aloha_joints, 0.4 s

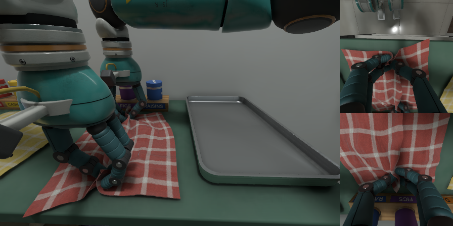R joints 97 15 -65 68 -107 92 160, 507 91 15, 0 1 -100, -1 100 1, 0, tips 0 -7 142, 12 6 144, -12 6 144. L joints 117 54 -104 134 82 -63 8, 329 94 19, 0 -1 -100, 11 99 -1, 0, tips 0 -7 141, 12 -20 144, -12 -16 146. Torso joints 421. Base. Head -3 27. Camera 192 -5 182, 89 -5 -45, -5 -100 0
[2.036, 0.935, -1.812, 2.331, 1.430, -1.101, 0.145, 0.00, 0.000, -0.007, 0.141, 0.012, -0.020, 0.144, -0.012, -0.016, 0.146, 1.701, 0.264, -1.134, 1.186, -1.867, 1.605, 2.795, 0.00, 0.000, -0.007, 0.142, 0.012, 0.006, 0.144, -0.012, 0.006, 0.144, 0.421, 0.000, 0.000, 0.000, -0.052, 0.470]

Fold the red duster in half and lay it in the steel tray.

[2.083, 0.959, -1.776, 2.346, 1.505, -1.132, 0.147, 0.00, 0.000, -0.025, 0.128, 0.012, -0.009, 0.141, -0.012, 0.006, 0.136, 1.732, 0.284, -1.116, 1.205, -1.841, 1.648, 2.801, 0.00, 0.000, 0.013, 0.130, 0.012, -0.011, 0.136, -0.012, -0.010, 0.136, 0.421, 0.000, 0.000, 0.000, -0.053, 0.471]
